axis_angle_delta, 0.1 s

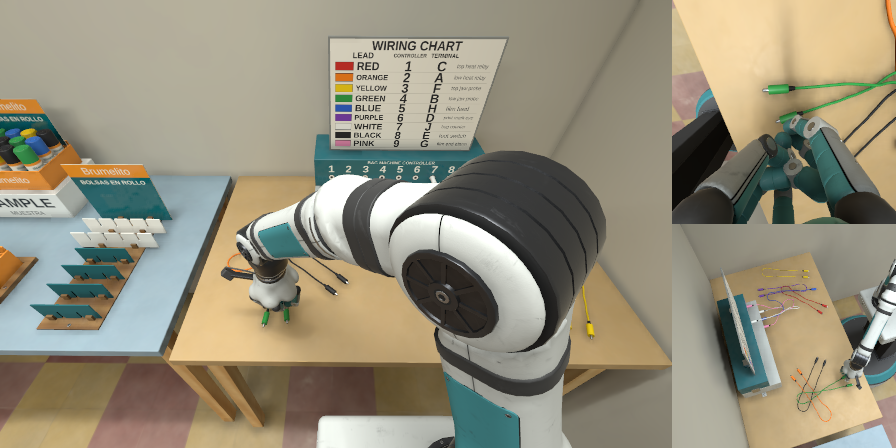R 400 318 907, 7 1 -100, 46 -89 2, 14, tips 0 24 106, 12 -4 147, 7 10 147, 4 -7 126, 23 10 81. Base. Head 0 45. Camera 22 189 1557, 71 0 -71, 0 -100 0

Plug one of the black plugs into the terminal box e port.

position: 2.6 -3.3 0.0; rotation: -0.01 -0.06 1.00 8.0; gripper: 2.3; thumb: 0.0 0.4 -0.7; index: 0.0 0.0 0.0; middle: 0.0 0.0 0.0; ring: 0.6 -0.7 -1.2; little: -0.3 -0.3 1.3
base: 0.0 0.0 0.0
